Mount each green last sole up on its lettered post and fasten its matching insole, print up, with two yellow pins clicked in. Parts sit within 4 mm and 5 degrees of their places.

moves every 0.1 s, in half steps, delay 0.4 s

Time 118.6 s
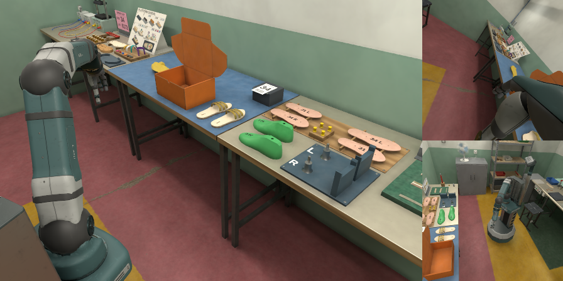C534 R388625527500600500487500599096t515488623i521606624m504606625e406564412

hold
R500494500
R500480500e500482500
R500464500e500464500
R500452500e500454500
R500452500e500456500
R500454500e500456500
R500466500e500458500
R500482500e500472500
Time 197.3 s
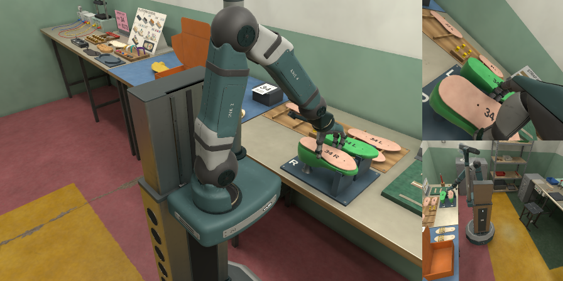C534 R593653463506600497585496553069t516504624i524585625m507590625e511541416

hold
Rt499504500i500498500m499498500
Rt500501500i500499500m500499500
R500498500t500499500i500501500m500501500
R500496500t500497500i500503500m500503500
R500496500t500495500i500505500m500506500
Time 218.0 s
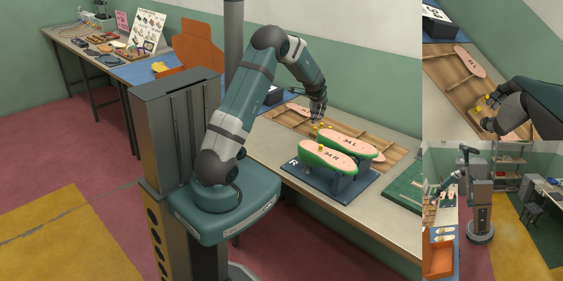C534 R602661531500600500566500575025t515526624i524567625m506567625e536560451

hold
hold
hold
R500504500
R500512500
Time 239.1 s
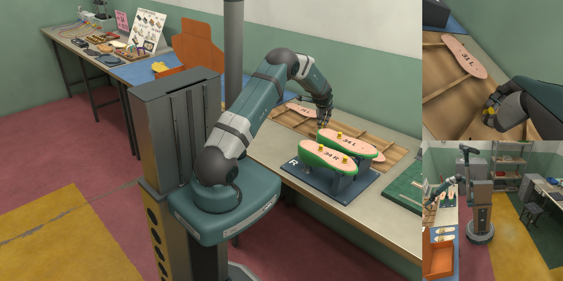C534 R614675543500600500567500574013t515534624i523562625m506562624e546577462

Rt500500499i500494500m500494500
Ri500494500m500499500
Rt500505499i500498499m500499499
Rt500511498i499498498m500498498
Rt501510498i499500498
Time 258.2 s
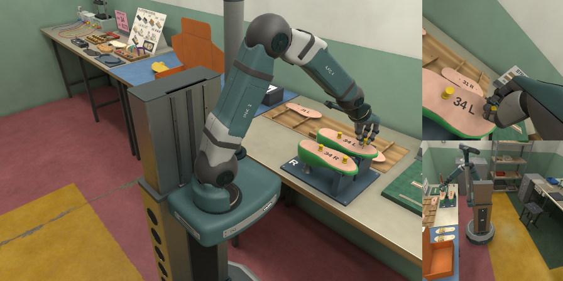C534 R623649469507600501590493544000t515540624i524551624m507559626e530547424

R499506498
R500510500
R500512500
R500510500
R499506498t502520492m499484492
R500504500
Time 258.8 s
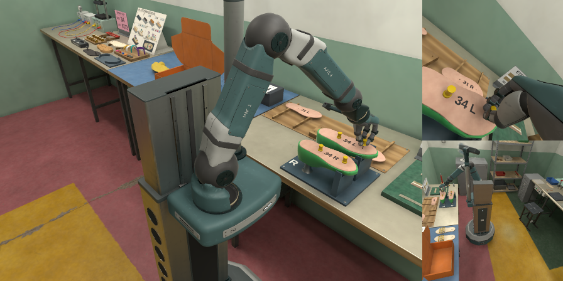C534 R623650469510600501589491544000t515540624i524551624m507559626e530547424

R500502500
hold
hold
Rt501511496i499496498m499492496
Rt500500499i499500500m500499500
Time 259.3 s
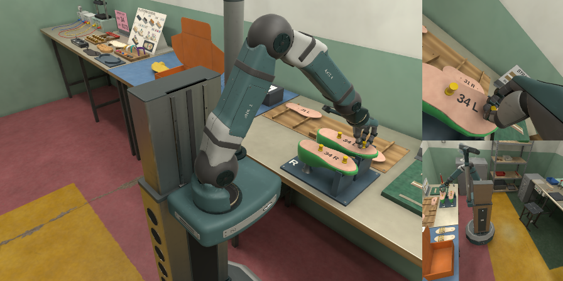C534 R623652469510600501589491544000t515540624i524550624m508559626e531547424

Rt500498500i500502500m500502500
Rt500496500i500505500m500504500
Rt500490500i501513501m500510499
Rt500488500i501517501m499509499
Rt500492500i500512501m499504499
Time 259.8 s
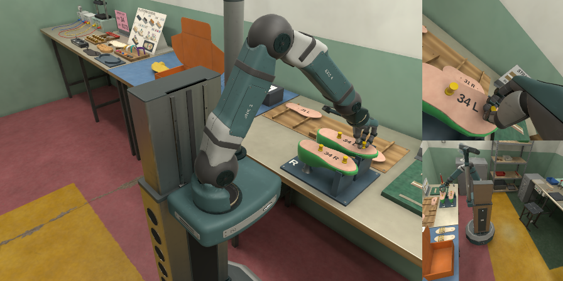C534 R623652469510600501589491544002t515538624i524550624m508560626e531547424

Ri500505501m499499500
hold
hold
hold
R500498500
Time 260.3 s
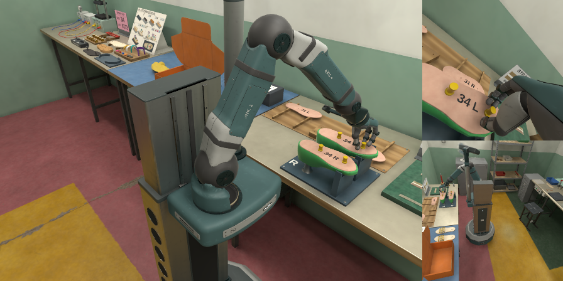C534 R623652469510600501589491544026t515527624i524567625m507569625e531547424

R500496500
hold
R499498498
R502498499500502504500
R504496498499504507500
R505496497498504510500
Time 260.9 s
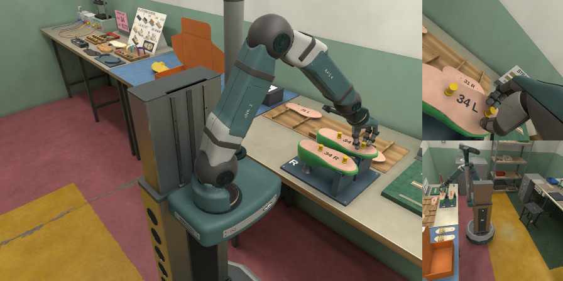C534 R623652469510600501589491544026t515526624i524567626m507567626e531547424

R504496498499506512500
R504496500500506509500
hold
R502500499499500503500
hold
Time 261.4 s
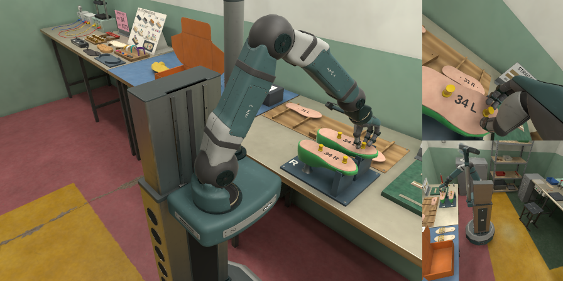C534 R624651469505600500590495542026t515526624i524567626m507567626e532548424

hold
hold
R497502499t500505501i500495500m500495500
Ri500494500m500494500
R498502501t500505500i500494499m500494499
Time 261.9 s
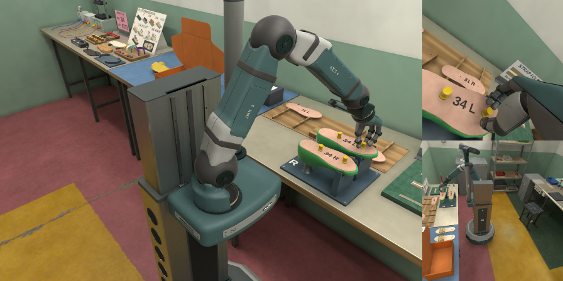C534 R624651469500600500592500540026t515526624i524567626m507567626e533548425

Rt500506500i500493500m500494500
Rt500506500m500494500
Rt500505500i499495500
Rt500506500i499493500m500494500
Rt500502499m500498499
Rt500506498i499497499m499496498
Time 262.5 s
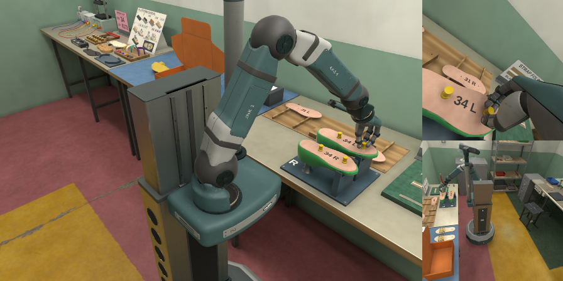C534 R624651469500600500592500540011t515533625i524559626m507560625e533548425

Rt501512496i499496497m499495497
Rt501512496i499498497
Rt501510497i499497498
R499502498
R500504500
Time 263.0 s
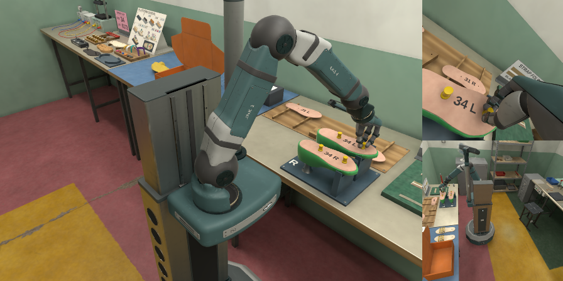C534 R624651469500600500592500540005t515535625i524554626m506556626e533548425

R500506500
R500508500
R500510500t500510496i499495498m500494497
R500510500t500512496i499494498
Rm500494497
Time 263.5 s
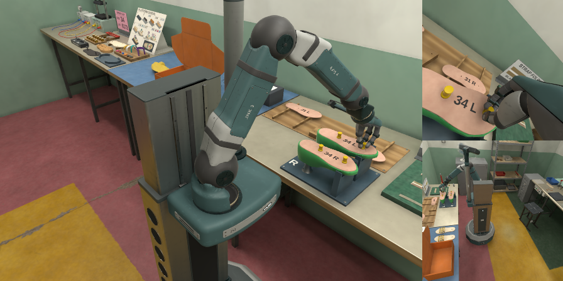C534 R624651469500600500592500540004t516537624i524555625m506557626e533548425

Rt500513496
R497502499
R498496501
R500494500
R501492502t499510497i499495498m499494498
Rt499509497i499496498m499495498
